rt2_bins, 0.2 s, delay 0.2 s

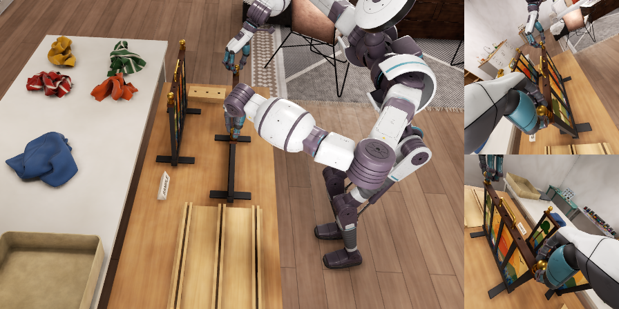R 624 -221 394, -1 0 -100, 90 43 -1, 17, tips 21 39 152, 34 77 154, 8 76 154. L 689 217 395, 1 0 -100, -15 99 0, 18, tips 22 -38 153, 34 -77 155, 9 -75 154. Base. Camera 884 1495 1453, -11 -73 -67, -99 11 4

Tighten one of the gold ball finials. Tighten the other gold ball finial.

0 128 129 128 126 128 58 250 128 128 128 128 128 128 128 128 128 128 128 128 128 127 59 249 126 129 128 128 128 128 128 128 128 128 128 128
